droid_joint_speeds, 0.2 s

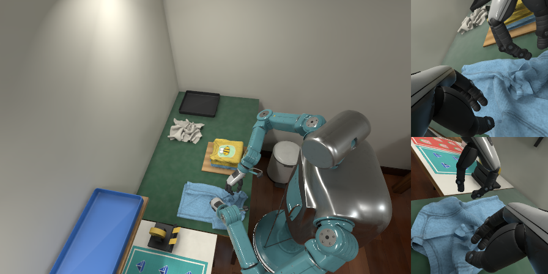R joints 58 40 -75 125 35 -63 61, 403 -35 78, -12 24 -96, 88 47 0, 14, tips 16 33 124, 21 62 125, 4 62 125. L joints 48 33 -50 114 46 -76 13, 472 87 90, -2 2 -100, -70 71 3, 20, tips 15 -29 124, 21 -64 125, 4 -65 125. Torso joints 282. Base. Camera 413 486 1195, 15 -60 -78, -98 -17 -5

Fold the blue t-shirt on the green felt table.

[-0.20, 0.07, 0.11, 0.01, -0.20, 0.07, 0.31, 0.89, 0.000, -0.002, -0.001, 0.000, 0.000, 0.000, 0.000, 0.000, 0.000, -0.05, -0.17, -0.13, 0.08, -0.23, -0.08, 0.19, 0.84, 0.001, -0.019, -0.005, 0.000, 0.013, -0.005, 0.000, 0.000, 0.000, 0.000, 0.000, 0.000, 0.00]
